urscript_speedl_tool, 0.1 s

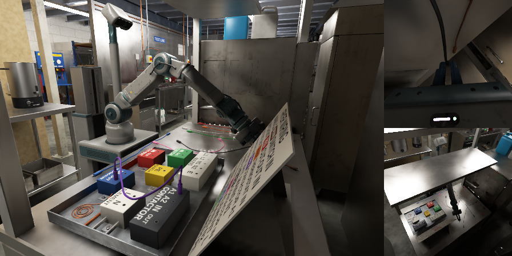R 290 289 722, 68 63 -37, 71 -46 53, 11. Base. Camera 356, 0 28 96, 100 -1 0

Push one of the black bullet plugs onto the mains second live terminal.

speedl(in_tool([0.010, -0.050, -0.068, -0.03, 0.23, 0.72]), a=5)
rq_move(255)
set_base([0.000, 0.000, 0.00])
